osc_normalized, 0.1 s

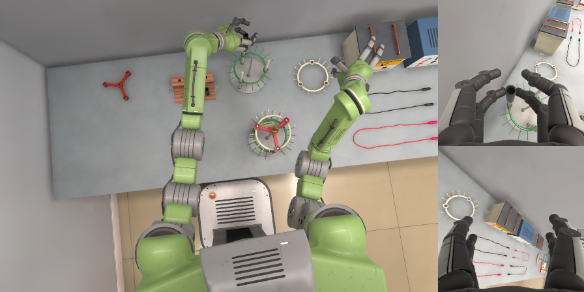R 562 -417 396, 66 -42 -62, 34 -57 75, 126, tips 18 -74 147, 18 74 147, -18 74 147, -18 -74 147. L 747 -104 280, 37 -72 -58, -89 -46 0, 34, tips 18 25 147, 18 -25 147, -18 -15 145, -18 15 144. Base. Camera 236 39 1345, 11 1 -99, -11 -99 -2

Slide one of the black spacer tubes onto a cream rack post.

[0.000, 0.000, 0.000, 0.000, 0.000, 0.000, -1.00, 0.000, 0.000, 0.000, 0.000, 0.000, 0.000, 0.000, 0.000, 0.000, 0.000, 0.000, 0.000, -0.001, -0.007, -0.038, 0.000, 0.000, 0.000, 0.46, 0.000, 0.000, 0.000, 0.000, 0.000, 0.000, 0.000, 0.000, 0.000, 0.000, 0.000, 0.000, 0.000, 0.000, 0.000]
